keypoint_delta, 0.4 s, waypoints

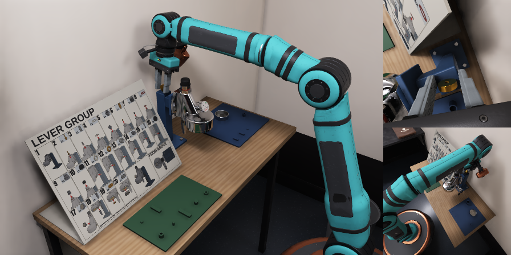R -111 659 1275, -12 99 -11, -69 0 73, 35. Base. Camera 906, 0 55 84, 100 1 0

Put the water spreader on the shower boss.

R481500482511503557559503506 B500500500
